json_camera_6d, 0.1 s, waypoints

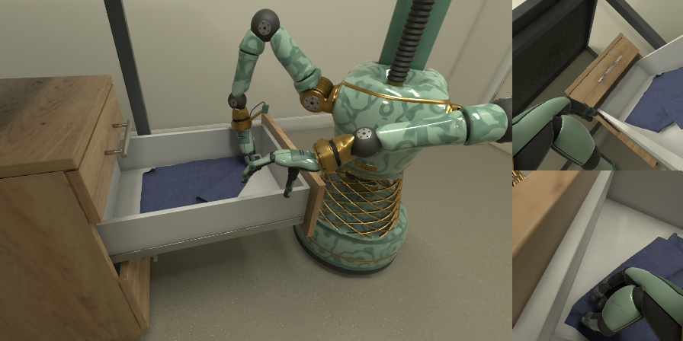R -10 -50 889, 22 40 89, -4 91 -41, 14, tips 13 26 104, 18 53 106, 4 53 106. L 23 30 533, -49 71 51, 87 39 30, 81, tips 13 10 103, 18 -89 104, 3 -89 105. Camera 820, 4 -81 -59
{"right": {"position": [-0.010, -0.050, 0.889], "rotation": [0.976, -0.052, -0.212, -0.040, 0.913, -0.406], "gripper": 0.014, "thumb": [0.013, 0.026, 0.104], "index": [0.018, 0.053, 0.106], "middle": [0.004, 0.053, 0.106]}, "left": {"position": [0.023, 0.030, 0.533], "rotation": [-0.019, -0.589, 0.808, 0.872, 0.386, 0.302], "gripper": 0.081, "thumb": [0.013, 0.010, 0.103], "index": [0.018, -0.089, 0.104], "middle": [0.003, -0.089, 0.105]}}

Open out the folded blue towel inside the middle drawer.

{"right": {"position": [-0.011, -0.058, 0.882], "rotation": [0.976, -0.050, -0.213, -0.040, 0.916, -0.400], "gripper": 0.014, "thumb": [0.013, 0.026, 0.104], "index": [0.018, 0.053, 0.105], "middle": [0.004, 0.052, 0.106]}, "left": {"position": [0.023, 0.030, 0.533], "rotation": [-0.023, -0.591, 0.807, 0.871, 0.384, 0.307], "gripper": 0.081, "thumb": [0.013, 0.010, 0.103], "index": [0.018, -0.089, 0.104], "middle": [0.003, -0.089, 0.105]}}
